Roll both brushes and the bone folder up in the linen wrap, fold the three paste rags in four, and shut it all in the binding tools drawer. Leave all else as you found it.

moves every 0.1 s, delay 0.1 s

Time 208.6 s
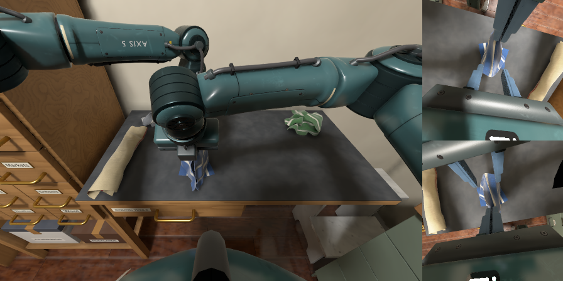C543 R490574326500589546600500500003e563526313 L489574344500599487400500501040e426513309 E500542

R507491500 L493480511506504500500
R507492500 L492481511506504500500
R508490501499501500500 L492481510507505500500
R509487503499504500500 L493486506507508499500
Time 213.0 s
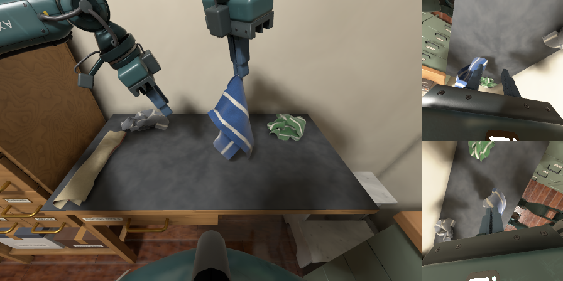C543 R516532340521597515557500418003e568492297 L473555345540591515466500594040e391519293 E500542

hold
hold
hold
hold
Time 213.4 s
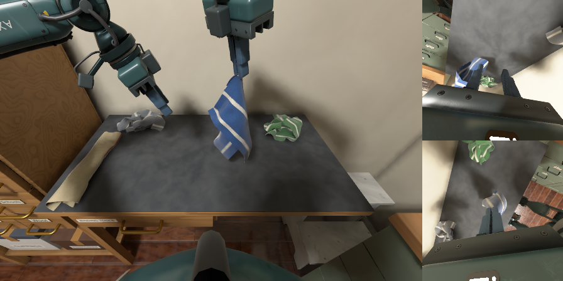C543 R516532340521597515557500418003e568492297 L473555345540590515466500594040e391519293 E500542

hold
hold
hold
hold
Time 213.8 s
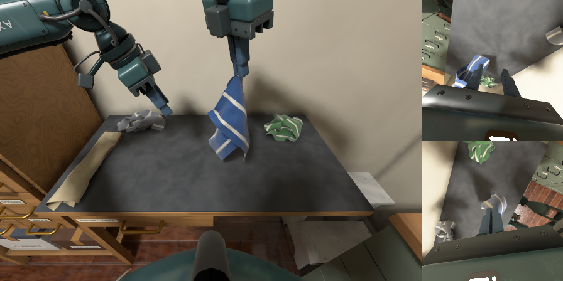C543 R516532340521597515557500418003e568492297 L473555345540590515466500594040e391519293 E500542

hold
hold
hold
hold
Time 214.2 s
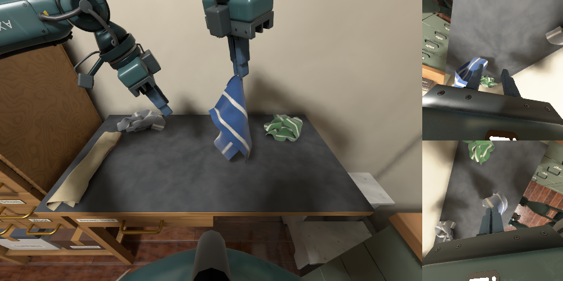C543 R516532340521597515557500418003e568492297 L473555345540590515466500594040e391519293 E500542

hold
hold
hold
hold
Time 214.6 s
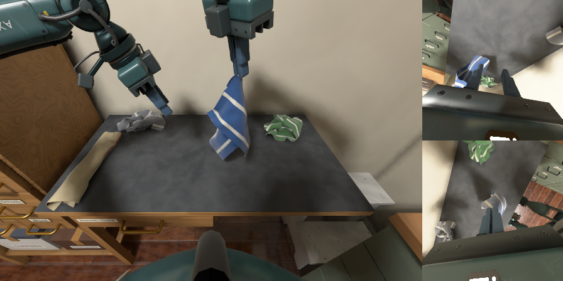C543 R516532340521597515557500418003e568492297 L473555345540590515466500594040e391519293 E500542

hold
hold
hold
hold
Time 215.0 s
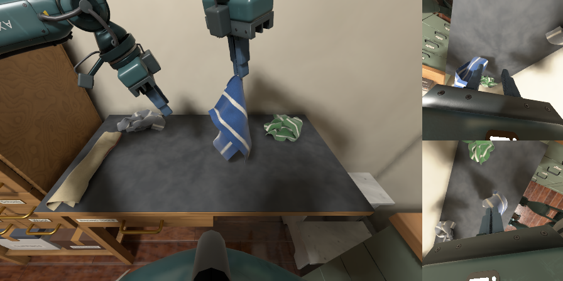C543 R516532340521597515557500418003e568492297 L473555345540590515466500594040e391519293 E500542

hold
hold
hold
hold
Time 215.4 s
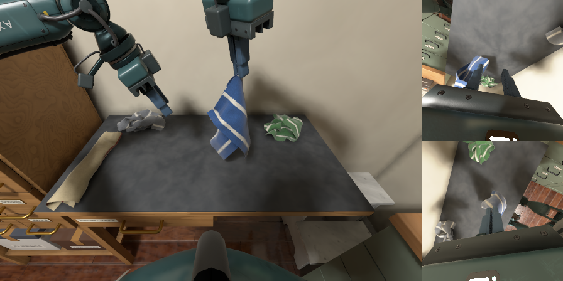C543 R516532340521597515557500418003e568492297 L473555345540590515466500594040e391519293 E500542

hold
hold
hold
hold
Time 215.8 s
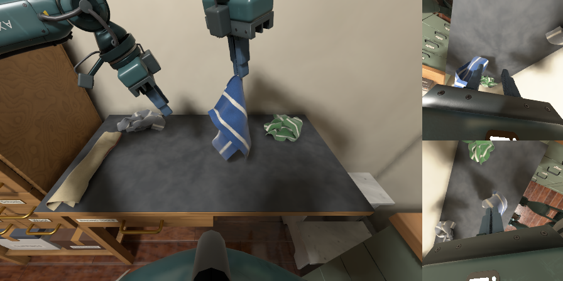C543 R516532340521597515557500418003e568492297 L473555345540590515466500594040e391519293 E500542

hold
hold
hold
hold
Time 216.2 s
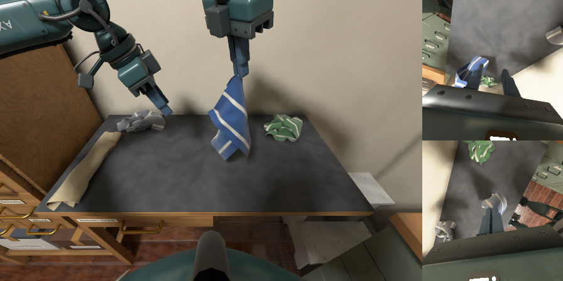C543 R516532340521597515557500418003e568492297 L473555345540590515466500594040e391519293 E500542

hold
hold
hold
hold
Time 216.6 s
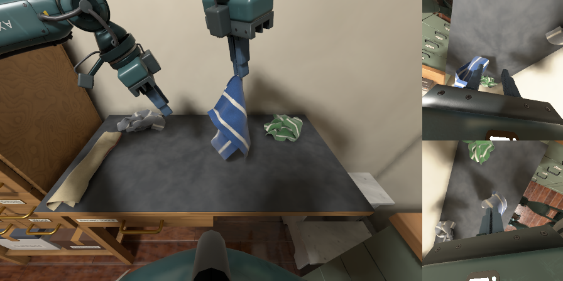C543 R516532340521597515557500418003e568492297 L473555345540590515466500594040e391519293 E500542

hold
hold
hold
hold
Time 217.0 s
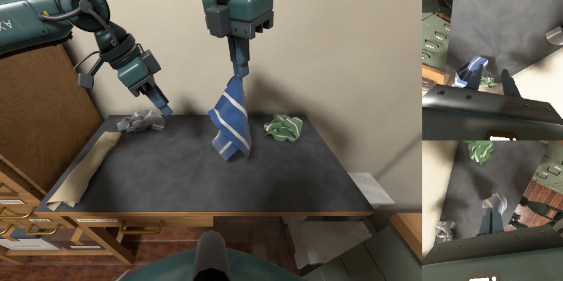C543 R516532340521597515557500418003e568492297 L473555345540590515466500594040e391519293 E500542

hold
hold
hold
hold
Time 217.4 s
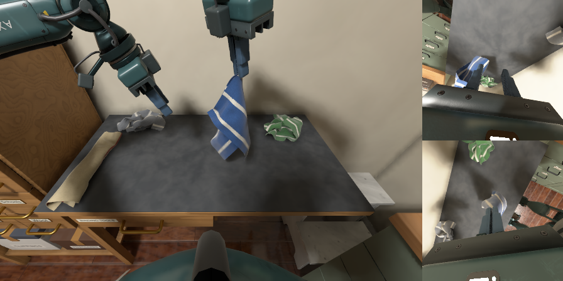C543 R516532340521597515557500418003e568492297 L473555345540590515466500594040e391519293 E500542

hold
hold
hold
hold
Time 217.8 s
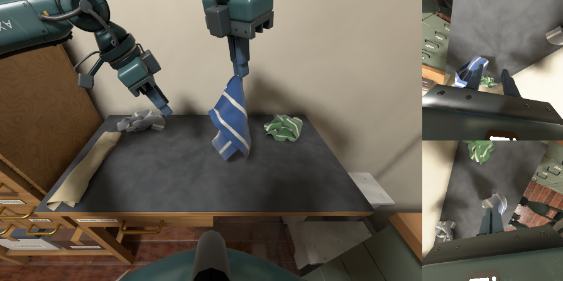C543 R516532340521597515557500418003e568492297 L473555345540590515466500594040e391519293 E500542

hold
L504499498498501493504
L508499497496501485500
L509498496495501481500
L509498496495502481500
